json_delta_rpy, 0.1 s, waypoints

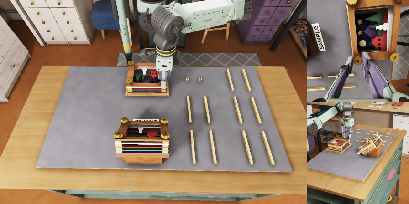R 570 -33 957, 0 0 -100, -94 33 0, 23. Base. Camera 997 -160 1508, -52 10 -85, 22 98 -2

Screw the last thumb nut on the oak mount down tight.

{"arm": {"position": {"x": -0.1, "y": -0.8, "z": 0.5}, "rotation": {"roll": 0.0, "pitch": 0.0, "yaw": -28.5}, "grip": 0.12}, "base": {"forward": 0.1, "left": -0.1, "turn_left": 0.0}}
